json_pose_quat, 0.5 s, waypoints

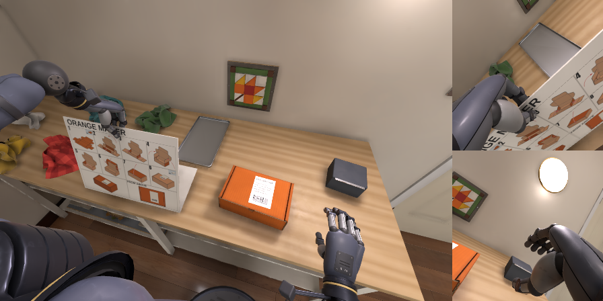R 398 -146 162, 80 6 -60, 60 -4 80, 60, tips 15 9 125, 21 84 125, 4 84 125, -12 84 122, -27 86 109. L 410 516 262, -18 0 -98, -98 4 18, 0, tips 16 -40 123, 20 -52 125, 7 -50 125, -12 -49 122, -27 -54 108. Base. Camera 124 30 658, 63 25 -73, 37 -93 0
{"right": {"position": [0.398, -0.146, 0.162], "rotation": [0.290, 0.636, 0.629, 0.340], "gripper": 0.060, "thumb": [0.015, 0.009, 0.125], "index": [0.021, 0.084, 0.125], "middle": [0.004, 0.084, 0.125], "ring": [-0.012, 0.084, 0.122], "little": [-0.027, 0.086, 0.109]}, "left": {"position": [0.410, 0.516, 0.262], "rotation": [0.064, 0.688, -0.720, -0.062], "gripper": 0.000, "thumb": [0.016, -0.040, 0.123], "index": [0.020, -0.052, 0.125], "middle": [0.007, -0.050, 0.125], "ring": [-0.012, -0.049, 0.122], "little": [-0.027, -0.054, 0.108]}, "base": [0.000, 0.000, 0.000]}

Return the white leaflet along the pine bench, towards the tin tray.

{"right": {"ring": [-0.012, 0.085, 0.122]}, "left": {"position": [0.438, 0.519, 0.249], "rotation": [0.062, 0.699, -0.709, -0.063], "thumb": [0.017, -0.075, 0.103], "index": [0.019, -0.030, 0.113], "middle": [0.005, -0.038, 0.118], "ring": [-0.011, -0.044, 0.120]}}
